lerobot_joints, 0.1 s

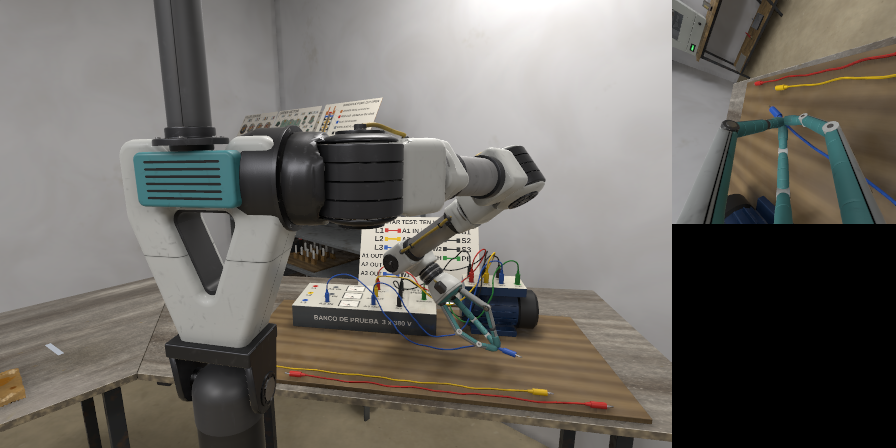R joints 88 38 -128 95 82 -102 -2, 460 -432 975, -37 -68 -63, 30 56 -77, 0, tips 0 -5 199, 6 1 201, -6 1 201. Torso joints 524. Base. Camera -462 -307 1461, 94 26 -21, 26 -97 -3
{"j1.pos": 88.2, "j2.pos": 38.2, "j3.pos": -127.6, "j4.pos": 95.2, "j5.pos": 82.0, "j6.pos": -102.5, "j7.pos": -1.8, "grip.pos": 0, "thumb_x.pos": 0.0, "thumb_y.pos": -5.5, "thumb_z.pos": 198.8, "index_x.pos": 5.5, "index_y.pos": 1.4, "index_z.pos": 200.8, "middle_x.pos": -5.5, "middle_y.pos": 1.4, "middle_z.pos": 200.6, "t1.pos": 523.9, "forward.pos": 0.0, "left.pos": 0.0, "turn_left.pos": 0.0}

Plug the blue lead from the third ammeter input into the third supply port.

{"j1.pos": 88.9, "j2.pos": 38.5, "j3.pos": -127.4, "j4.pos": 95.8, "j5.pos": 82.5, "j6.pos": -103.3, "j7.pos": -2.0, "grip.pos": 8, "thumb_x.pos": 0.0, "thumb_y.pos": 6.5, "thumb_z.pos": 193.8, "index_x.pos": -15.5, "index_y.pos": -8.6, "index_z.pos": 190.8, "middle_x.pos": 14.5, "middle_y.pos": -8.6, "middle_z.pos": 190.6, "t1.pos": 523.8, "forward.pos": 0.0, "left.pos": 0.1, "turn_left.pos": 0.0}
